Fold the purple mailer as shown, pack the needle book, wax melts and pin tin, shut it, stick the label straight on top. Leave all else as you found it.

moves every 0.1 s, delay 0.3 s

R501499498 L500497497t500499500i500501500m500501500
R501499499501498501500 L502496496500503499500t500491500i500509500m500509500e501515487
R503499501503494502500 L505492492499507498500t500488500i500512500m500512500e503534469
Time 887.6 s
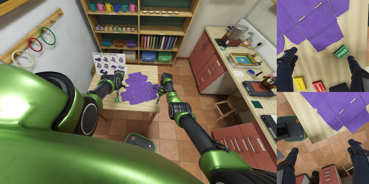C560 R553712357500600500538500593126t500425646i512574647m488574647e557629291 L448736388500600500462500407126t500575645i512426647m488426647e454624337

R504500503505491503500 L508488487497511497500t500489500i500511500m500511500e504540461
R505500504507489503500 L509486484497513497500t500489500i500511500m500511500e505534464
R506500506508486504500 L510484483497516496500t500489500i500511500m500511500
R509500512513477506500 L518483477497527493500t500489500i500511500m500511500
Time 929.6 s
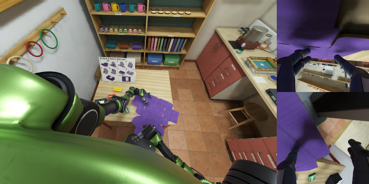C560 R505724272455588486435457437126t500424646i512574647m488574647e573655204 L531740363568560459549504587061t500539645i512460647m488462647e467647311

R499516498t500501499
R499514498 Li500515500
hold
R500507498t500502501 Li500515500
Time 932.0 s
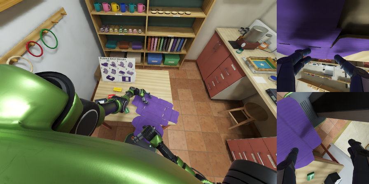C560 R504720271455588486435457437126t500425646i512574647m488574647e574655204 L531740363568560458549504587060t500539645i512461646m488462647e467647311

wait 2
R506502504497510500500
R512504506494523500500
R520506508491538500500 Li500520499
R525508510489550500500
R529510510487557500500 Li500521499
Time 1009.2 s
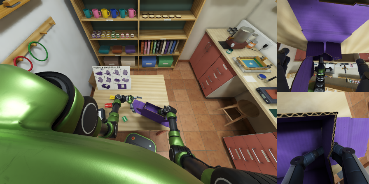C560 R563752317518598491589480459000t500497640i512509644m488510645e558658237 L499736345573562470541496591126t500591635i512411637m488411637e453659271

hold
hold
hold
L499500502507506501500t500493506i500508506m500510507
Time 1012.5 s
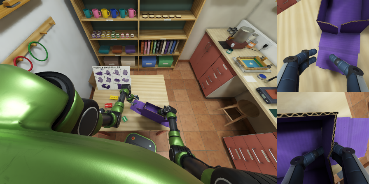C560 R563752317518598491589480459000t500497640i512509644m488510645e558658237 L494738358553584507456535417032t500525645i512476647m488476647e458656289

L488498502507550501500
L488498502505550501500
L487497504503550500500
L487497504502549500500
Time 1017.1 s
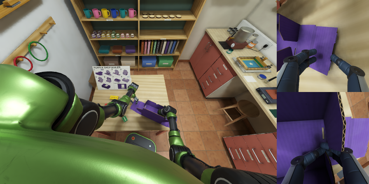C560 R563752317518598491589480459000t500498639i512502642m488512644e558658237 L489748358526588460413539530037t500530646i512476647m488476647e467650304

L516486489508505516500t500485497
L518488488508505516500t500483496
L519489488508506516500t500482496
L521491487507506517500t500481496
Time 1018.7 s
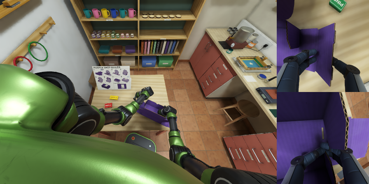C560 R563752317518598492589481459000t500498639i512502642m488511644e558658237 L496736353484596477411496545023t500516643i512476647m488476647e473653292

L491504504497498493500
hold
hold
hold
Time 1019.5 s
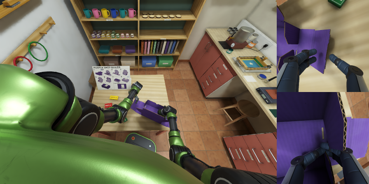C560 R563752317518598491589480459000t500498639i512502642m488511644e558658237 L488739357510593465410523537032t500525646i512476647m488476647e466653295

L500518502491494482500
L502515501492495483500
L506510498493495485500
R499507497 L514504494493495486500
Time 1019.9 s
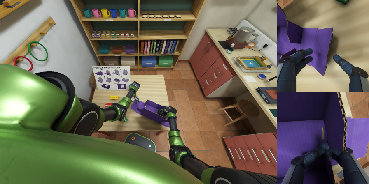C560 R563752317518598491589480459000t500498639i512502642m488511644e558658237 L489743357525588459413539530057t500538646i512463647m488464647e465651301

L521499491494495486500
L523492489495497490500
L523485489497498494500
L522476489500500500500
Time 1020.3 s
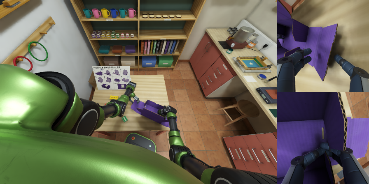C560 R563752317518598491589480459000t500498639i512502642m488511644e558658237 L492745356540580455419553523059t500539646i512462646m488462647e464650304

L523468488502501504500
L526465486504503507500
L530466484504503508500
L534471482503503507500
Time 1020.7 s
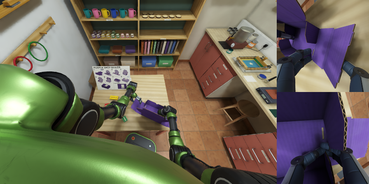C560 R563752317518598491589480459000t500498639i512502642m488511644e558658237 L499740353545576454421558520060t500539646i512462646m488462647e464651302

L537476480502502506500
L540483479502502505500
L542490478502502505500t500498500
L543498478502502505500
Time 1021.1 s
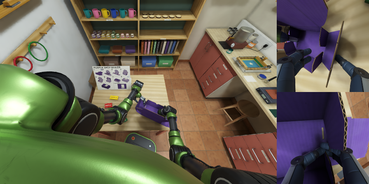C560 R563752317518598491589480459000t500498639i512502642m488511644e558658237 L508730348537582456417550525061t500540646i512462646m488462647e466654294

L542504479502501505500t500498500
L537509481
L529510485
L512507492
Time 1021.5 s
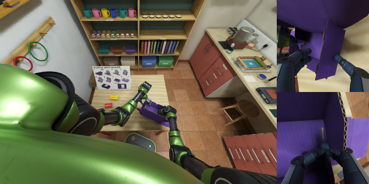C560 R563752317518598491589480459000t500498639i512502642m488511644e558658237 L523727341530586458414543528060t500539645i512462646m488462647e472653291

L496503500499500497500t500491500
L481501508497500495500t500488500
L471500513497499493500t500488500
L464501517496498492500t500492500
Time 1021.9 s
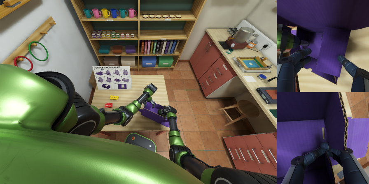C560 R563752317518598491589480459000t500498639i512502642m488512644e558658237 L528728339527587460413540529066t500546645i512462646m488462647e476652292

L461504519496498492500
L461508519496498492500
L464511520497498492500t500500501
L479506527502501492500t500501501
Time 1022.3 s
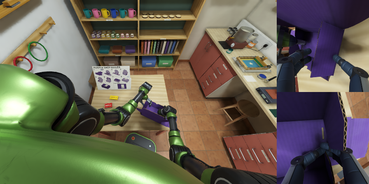C560 R563752317518598491589480459000t500498639i512502642m488511644e557658237 L519728343533584457415546526055t500535645i512462646m488462647e471653291

L496498537507505491500t500503501
L511491547512508489500t500504500
L519488550514510487500
L528490540514510485500
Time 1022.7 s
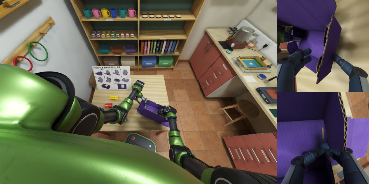C560 R563752317518598491589480459000t500498639i512502642m488511644e558658237 L510730352541580457421555526056t500535646i512462646m488462647e467653296

L537493524513511483500t500501500
L546498504512511482500
L553502490511511480500
L556509479508510482500
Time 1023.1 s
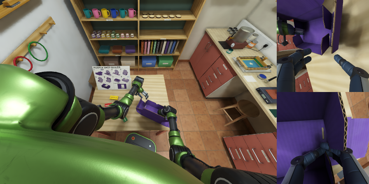C560 R563752317518598491589480459000t500498639i512502642m488511644e558658237 L517727364548579462432561541059t500538646i512462646m488462647e469650301

L555514474505508484500
L553521471502505487500
L549525470500503490500
L542524472499502493500
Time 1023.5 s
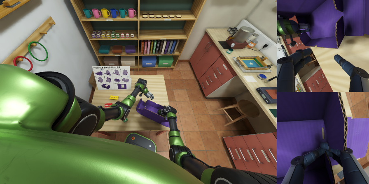C560 R563752317518598491589480459000t500498639i512502642m488511644e558658237 L536729361560571464453568556059t500539646i512462646m488462647e472650299

L534519477498501495500
L521513484
L511507491499500498500
hold
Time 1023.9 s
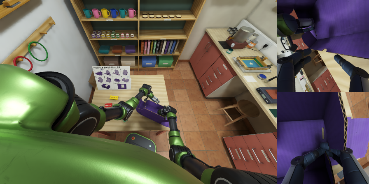C560 R563752317518598491589480459000t500498639i512502642m488511644e558658237 L549735353564566461461572557059t500539646i512462646m488462647e476649300

hold
hold
hold
Rt500513494i500515504
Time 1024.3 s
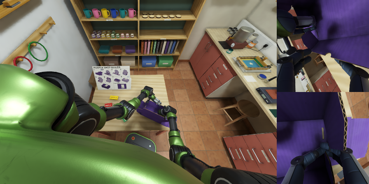C560 R563752317518598491589480459000t500498639i512502642m488511644e558658237 L553738350566564460463573557059t500539646i512462646m488462647e479648301

hold
Ri500515504
Ri500517504
Ri500518504 L500499500
Ri500519504
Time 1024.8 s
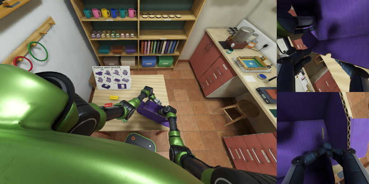C560 R563752317518598491589480459000t500499640i512510644m488512644e558658237 L553738350566564460463573557059t500539646i512462646m488462647e479648300

Ri500520503
hold
hold
Ri500498498
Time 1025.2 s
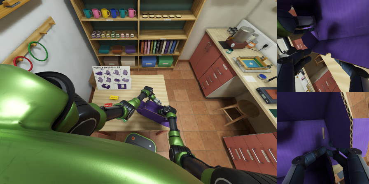C560 R563752317518598491589480459002t500499640i512526647m488512644e558658237 L553737350566564460463574557059t500539646i512462646m488462647e479648300

hold
hold
L498497494
L496494489
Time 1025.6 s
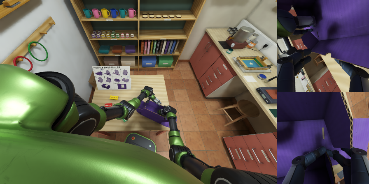C560 R563752317518598491589480459007t500499640i512534647m488512644e558658237 L553737350566564460463573557059t500539646i512462646m488462647e479648300

L494492485
L493492485
L493493486
L494494487
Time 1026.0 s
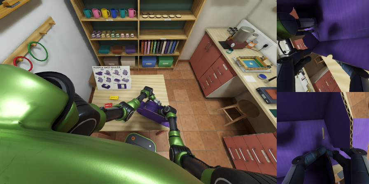C560 R563752317518598491589480459006t500499640i512533646m488512644e558658237 L552736348566564461463573557059t500539646i512462646m488462647e476650297

L495496489
L496496490t500500499
hold
L498498496
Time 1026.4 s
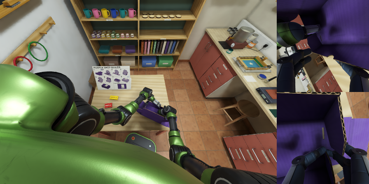C560 R563752317518598491589480459006t500499640i512533646m488512644e558658237 L550734344566564461463573557060t500539646i512462646m488462647e473653292

L499499498
Lt500498500
hold
Lt500497500
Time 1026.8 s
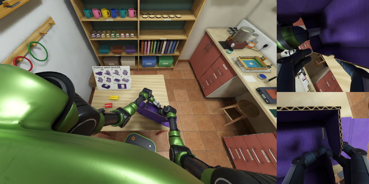C560 R563752317518598491589480459006t500499640i512533646m488512644e558658237 L550733342566564460463573557061t500541645i512462646m488462647e472654290

hold
Lt500497500
L499500499
L498500497t500497500
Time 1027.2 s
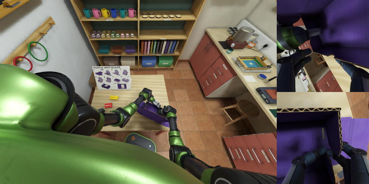C560 R563752317518598491589480459006t500499640i512533646m488512644e558658237 L549733342566564460463573557061t500540645i512462646m488462647e471654289

L498499495
L498499495
hold
Lt500497500
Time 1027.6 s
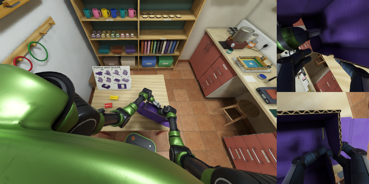C560 R563752317518598491589480459006t500499640i512533646m488512644e558658237 L549734342566564460463573557060t500539645i512462646m488462647e471654289

hold
L500500498
hold
hold
Ri500488501 Lt500496500
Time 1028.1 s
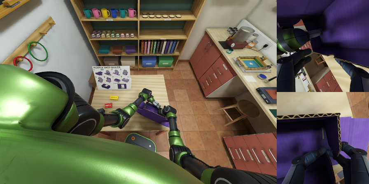C560 R563752317518598491589480459006t500499640i512533646m488512644e558658237 L549733341566564461463573557060t500540645i512462646m488462647e471654288

Ri500484498
Ri500484498
Ri500482495
Ri500482494
Ri500482493
Ri500484494
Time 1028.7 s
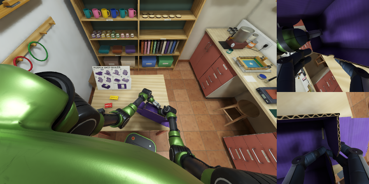C560 R563752317518598491589480459001t500499640i512522646m488512644e558658237 L549733341566564461463573557060t500539646i512462646m488462647e471654288

hold
hold
L504499508t500491500i500508500m500508500
L506499517t500488500i500512500m500512500
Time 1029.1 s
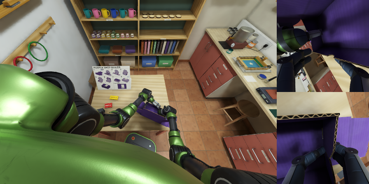C560 R563752317518598491589480459000t500499640i512512644m488512644e558658237 L549733341566564461463573557060t500539646i512462646m488462647e471654288

L505498523t500488500i500512500m500512500
L500499524t500496499i500503499m500503499
L490498524501500501500t500487496i500510498m500510498
L479498525501499501500t500497499i500502499m500502499
L466497529501499502500t500488497i500510498m500510498
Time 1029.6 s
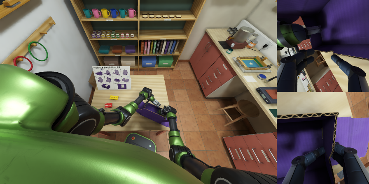C560 R563752317518598492589480459000t500498640i512511643m488511644e558658237 L550733345566564460463574557040t500529646i512472647m488472647e473653293

L456496534501498503500t500504502i500499501m500499501
L450497537499498503500t500496500i500504500m500504500
L446499537497497504500t500506503i500496502m500496502
L443503535494495504500t500504501m500497501
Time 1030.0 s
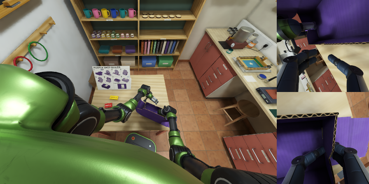C560 R563752317518598492589480459000t500498640i512511643m488511644e558658237 L545733353566565461462573557026t500521644i512478645m488478645e473651297

L442505533492494505500i500497501
L441507531490493505500
L441506529489492505500
L443507522487492506500
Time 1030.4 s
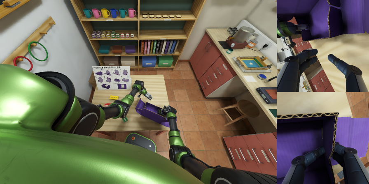C560 R563752317518598492589480459000t500498640i512511643m488511644e558658237 L526733366565566461457573552030t500524645i512477647m488477647e468648306

L445507511486491507500
L452507491483491508500
L458507473481490509500
L467506464481491509500
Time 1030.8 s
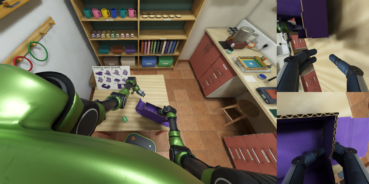C560 R563752317518598492589480459000t500498640i512511643m488512644e558658237 L509735374565564459450576540032t500525645i512476647m488476647e466642317

L475505465484492508500
L485502476
L492501486494498503500
hold
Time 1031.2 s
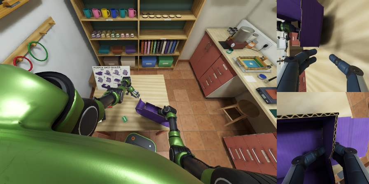C560 R563752316518598491589480459000t500498640i512511643m488512644e558658236 L495737369564561454440577519032t500525645i512476647m488476647e461640321

hold
hold
hold
hold
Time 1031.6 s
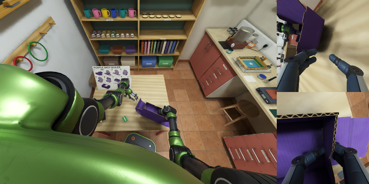C560 R563752317518598492589480459000t500498640i512511643m488512644e558658237 L491738363563560451436576509032t500525645i512476647m488476647e459642319

L501500499
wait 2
L512498493500499499500
L523497486
L533496478499498498500
L539495475499498498500
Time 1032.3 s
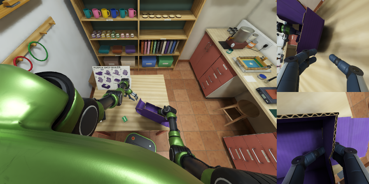C560 R563752317518598492589480459000t500498640i512511643m488512644e558658237 L491738363563560450436576509032t500525645i512476647m488476647e459642319

L541495474
L542495475500498499500
L541496477501499501500
L539497479502500504500
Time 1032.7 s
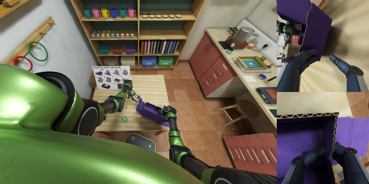C560 R563752317518598492589480459000t500498640i512511643m488512644e558658237 L503737356565558451437577508032t500525645i512476647m488476647e463648308

L532498483502502506500
L524499487503502507500
L517501491505504511500
L512502493507505515500
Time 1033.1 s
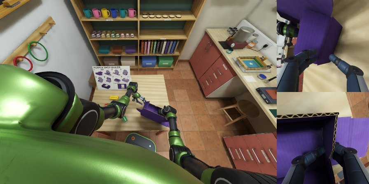C560 R563752317518598492589480459000t500498640i512511643m488512644e558658237 L514736350564560452435575508032t500525645i512476647m488477646e465651302

L509502495509506519500m500498501
L508502496510506522500
L507503496510507523500
L506504496511507522500
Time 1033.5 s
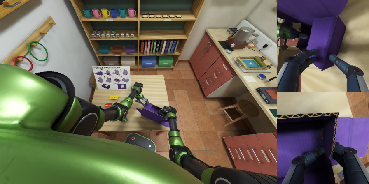C560 R563752317518598492589480459000t500499640i512511643m488512644e558658237 L519736347554570454426566515032t500525645i512476647m488476646e468652299

L505506496510507522500
L504508496510506521500m500502500
L504512497509506519500
L503518497508505517500m500503500
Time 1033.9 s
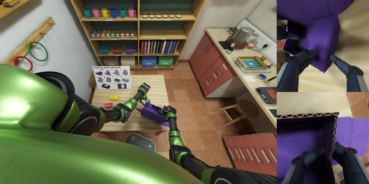C560 R563752317518598492589480459000t500498640i512511643m488512644e558658237 L520737346529587461414542529033t500525645i512476647m488474647e474651296

L503523498507505516500
L502526498506504514500m500504500
L501519499505503510500
L500511499m500504500
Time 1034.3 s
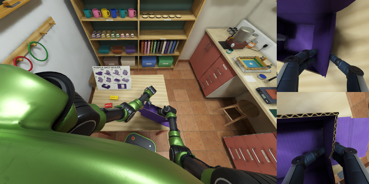C560 R563752317518598492589480459000t500499640i512511643m488511644e558658237 L521741346511594467410524536034t500526645i512476647m488474647e480649297

Lt500499500
hold
hold
Lt500499500m500502499
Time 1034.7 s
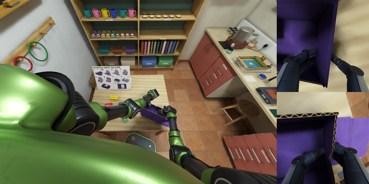C560 R563752317518598492589480459000t500499640i512511643m488511644e557658237 L521747345500596471409512539033t500526645i512476647m488476647e487645301

Li500504500m500503499
L498500500t500500501i500505500m500502500
L496499500t500501500i500505500m500501500
L494498501499500499500i500502500
L493498501t500491497i500507498m500507498
L494498502499499498500t500482493i500513495m500514495
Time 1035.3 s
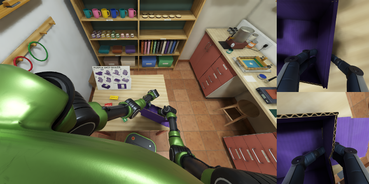C560 R563752317518598492589480459000t500499640i512511643m488511644e558658237 L521747345500596472409512540031t500526646i512479647m488476647e487645301

L494498501499499498500t500476490i500519492m500519493
L496497502498499496500t500483493i500515494
L498497501498498494500t500486495i500513496m500511497
R500508497 L499497500497498493500
